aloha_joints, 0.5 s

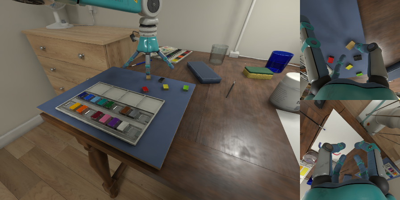R joints 71 77 -59 134 97 -90 -18, 336 -271 209, 1 1 -100, 0 100 1, 34, tips 0 -24 123, 24 0 123, 0 24 123, -24 0 123. L joints 68 42 -67 60 -100 81 58, 583 288 53, 0 0 -100, 89 46 1, 34, tips 0 23 123, 96 0 109, 0 -24 123, -96 0 109. Torso joints 420. Base. Head 29 37. Camera 153 42 267, 70 39 -60, 48 -87 0
[1.195, 0.727, -1.174, 1.049, -1.747, 1.410, 1.010, 0.27, 0.000, 0.023, 0.123, 0.096, 0.000, 0.109, 0.000, -0.024, 0.123, -0.096, 0.000, 0.109, 1.237, 1.349, -1.022, 2.335, 1.688, -1.565, -0.305, 0.27, 0.000, -0.024, 0.123, 0.024, 0.000, 0.123, 0.000, 0.024, 0.123, -0.024, 0.000, 0.123, 0.420, 0.000, 0.000, 0.000, 0.505, 0.639]

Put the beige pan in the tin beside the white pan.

[1.167, 0.691, -1.185, 0.993, -1.763, 1.365, 1.011, 0.23, 0.000, 0.020, 0.123, 0.096, 0.000, 0.109, 0.000, -0.019, 0.123, -0.096, 0.000, 0.109, 1.237, 1.349, -1.022, 2.335, 1.688, -1.565, -0.305, 0.27, 0.000, -0.024, 0.123, 0.024, 0.000, 0.124, 0.000, 0.024, 0.124, -0.024, 0.000, 0.124, 0.420, 0.000, 0.000, 0.000, 0.508, 0.638]
